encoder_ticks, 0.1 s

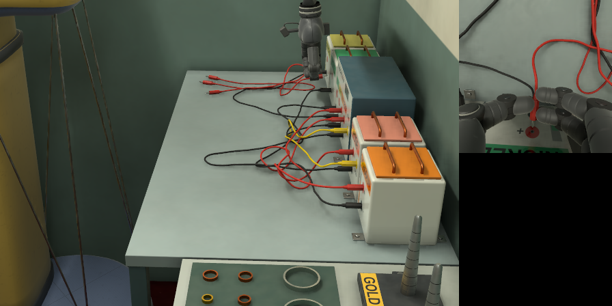R joints 85 9 -110 87 -69 -10 78, 759 97 70, 10 -1 -100, 0 100 -1, 1, tips 0 -13 159, 15 9 161, -15 12 160. Torso joints 877. Base. Camera 604 -1704 682, -4 90 -43, 100 5 0
3018,2148,799,3041,1266,1938,2940,1,0,-13,159,15,9,161,-15,12,160,877,0,0,2048

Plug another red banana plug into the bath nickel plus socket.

3018,2152,799,3038,1275,1940,2921,1,0,10,142,15,-12,148,-15,-7,149,877,0,0,2048
